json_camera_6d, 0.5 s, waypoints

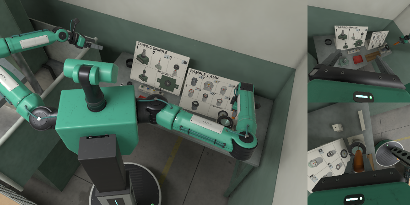R 472 60 1421, 1 61 80, -49 70 -52, 25. L -328 -335 1406, 76 9 64, 53 49 -69, 110. Base. Camera 2283, -1 -59 -81
{"right": {"position": [0.472, 0.060, 1.421], "rotation": [0.872, 0.383, -0.305, -0.489, 0.697, -0.524], "gripper": 0.025}, "left": {"position": [-0.328, -0.335, 1.406], "rotation": [0.379, -0.867, -0.324, 0.529, 0.490, -0.693], "gripper": 0.110}, "base": [0.000, 0.000, 0.000]}

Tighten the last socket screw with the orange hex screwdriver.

{"right": {"position": [0.469, 0.050, 1.427], "rotation": [0.904, -0.344, 0.255, 0.428, 0.709, -0.560], "gripper": 0.000}, "left": {"position": [-0.328, -0.335, 1.406], "rotation": [0.378, -0.867, -0.325, 0.529, 0.490, -0.692], "gripper": 0.110}, "base": [0.000, 0.000, 0.000]}
